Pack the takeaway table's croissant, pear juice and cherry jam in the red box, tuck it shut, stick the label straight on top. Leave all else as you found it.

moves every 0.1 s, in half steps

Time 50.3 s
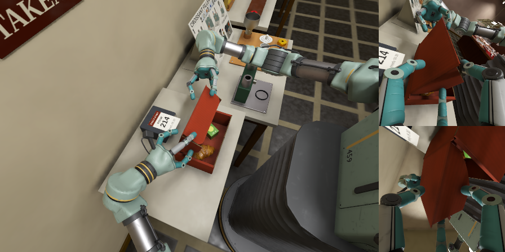C560 R513631357497530405600493495079t500454646i542527647m459521647e583619389 L495631312566529570549414489079t500547647i540477647m457476647e499623214

R517516476493468490500i497497500m505500500 L530516502500532491500
R522516477499478503500 L531516500505524504500m504502500
R525516478506486515500i496496500 L532516497509516518500
R527518479511492526500i495496500m506498499 L533518494512510528500m505502500
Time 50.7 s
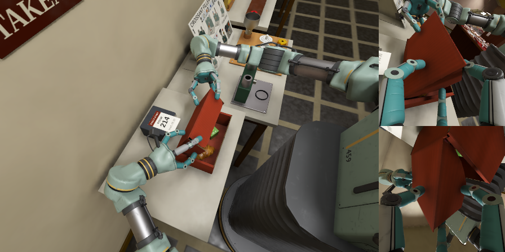C560 R517634355509531406600495508080t500454646i543525646m459524647e579616388 L499634312574530560551416481079t500547647i540477647m457476646e498622219

R527518482516494530500i495496501 L533518494511506535500
R526518485521496532500i494496501e538530508 L529518494507504539500m505502501
R522516486526496529500 L524516494503504541500m506502501
R519514488531496525500 L520514494496506540500
